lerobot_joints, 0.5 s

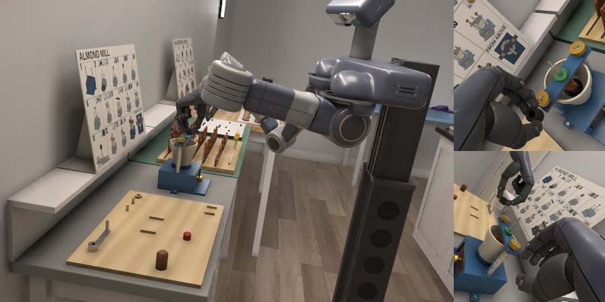R joints 58 48 -28 84 98 -102 -58, 471 -283 216, 22 48 -85, 31 79 53, 20, tips 15 30 124, 21 64 125, 4 64 125, -12 65 122, -28 67 109. L joints 19 102 -86 98 71 -72 59, 485 -38 221, 0 1 -100, -90 43 0, 15, tips 15 -33 124, 23 -63 125, 6 -61 125, -10 -43 56, -22 -41 51. Torso joints 589. Base. Camera 272 1210 549, 7 -95 -29, -99 -11 13
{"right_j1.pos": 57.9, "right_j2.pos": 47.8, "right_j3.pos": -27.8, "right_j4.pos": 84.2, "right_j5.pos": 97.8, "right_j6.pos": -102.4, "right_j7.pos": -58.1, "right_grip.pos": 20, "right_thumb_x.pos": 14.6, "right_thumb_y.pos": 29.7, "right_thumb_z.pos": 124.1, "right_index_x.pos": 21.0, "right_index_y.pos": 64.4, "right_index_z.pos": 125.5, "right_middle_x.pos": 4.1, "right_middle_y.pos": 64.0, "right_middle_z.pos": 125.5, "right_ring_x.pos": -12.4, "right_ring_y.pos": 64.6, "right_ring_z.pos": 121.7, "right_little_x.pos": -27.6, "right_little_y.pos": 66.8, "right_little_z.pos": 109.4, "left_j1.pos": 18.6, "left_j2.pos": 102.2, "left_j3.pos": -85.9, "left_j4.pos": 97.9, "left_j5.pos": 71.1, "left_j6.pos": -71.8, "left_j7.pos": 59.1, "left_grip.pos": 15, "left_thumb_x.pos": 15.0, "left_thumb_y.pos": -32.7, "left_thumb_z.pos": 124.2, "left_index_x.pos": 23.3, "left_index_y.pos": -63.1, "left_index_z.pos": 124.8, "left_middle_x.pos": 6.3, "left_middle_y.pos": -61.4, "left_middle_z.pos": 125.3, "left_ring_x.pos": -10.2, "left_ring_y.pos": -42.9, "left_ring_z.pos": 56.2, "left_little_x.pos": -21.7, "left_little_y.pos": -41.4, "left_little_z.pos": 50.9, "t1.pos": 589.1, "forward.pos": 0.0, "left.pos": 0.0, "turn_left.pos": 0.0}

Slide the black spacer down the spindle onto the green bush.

{"right_j1.pos": 57.9, "right_j2.pos": 47.7, "right_j3.pos": -27.8, "right_j4.pos": 84.3, "right_j5.pos": 97.8, "right_j6.pos": -102.4, "right_j7.pos": -58.0, "right_grip.pos": 21, "right_thumb_x.pos": 14.7, "right_thumb_y.pos": 29.4, "right_thumb_z.pos": 124.2, "right_index_x.pos": 21.0, "right_index_y.pos": 64.4, "right_index_z.pos": 124.7, "right_middle_x.pos": 4.1, "right_middle_y.pos": 64.8, "right_middle_z.pos": 124.7, "right_ring_x.pos": -12.4, "right_ring_y.pos": 64.6, "right_ring_z.pos": 121.8, "right_little_x.pos": -27.6, "right_little_y.pos": 67.4, "right_little_z.pos": 109.2, "left_j1.pos": 3.0, "left_j2.pos": 103.8, "left_j3.pos": -85.6, "left_j4.pos": 79.7, "left_j5.pos": 72.6, "left_j6.pos": -74.4, "left_j7.pos": 55.1, "left_grip.pos": 1, "left_thumb_x.pos": 15.4, "left_thumb_y.pos": -42.7, "left_thumb_z.pos": 121.0, "left_index_x.pos": 22.5, "left_index_y.pos": -58.5, "left_index_z.pos": 123.4, "left_middle_x.pos": 6.1, "left_middle_y.pos": -57.3, "left_middle_z.pos": 123.7, "left_ring_x.pos": -10.4, "left_ring_y.pos": -43.2, "left_ring_z.pos": 56.0, "left_little_x.pos": -21.2, "left_little_y.pos": -41.1, "left_little_z.pos": 51.0, "t1.pos": 589.2, "forward.pos": 0.0, "left.pos": 0.0, "turn_left.pos": 0.0}
